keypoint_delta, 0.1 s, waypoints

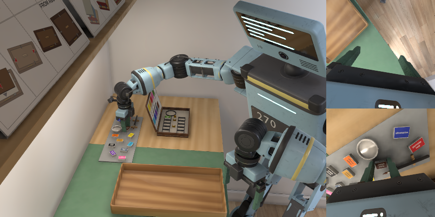R -180 924 1365, 1 100 2, 32 -2 95, 37. L 234 705 701, 0 100 0, 56 0 -83, 110. Base. Camera 949, 0 51 86, 100 -1 0

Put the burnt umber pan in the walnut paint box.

R500499500512499535488501465 L500500500 B500500500
